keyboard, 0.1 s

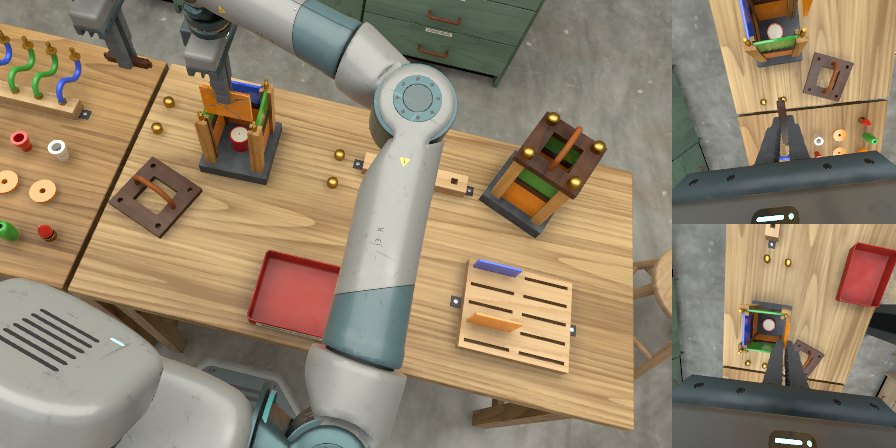R -140 773 584, 0 100 0, -20 0 -98, 5. L -335 807 682, 0 100 0, -19 0 -98, 13. Base. Camera 1053, 7 91 40, 100 -8 0

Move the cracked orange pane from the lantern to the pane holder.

R> d24 r2 s11 x5 L> x13
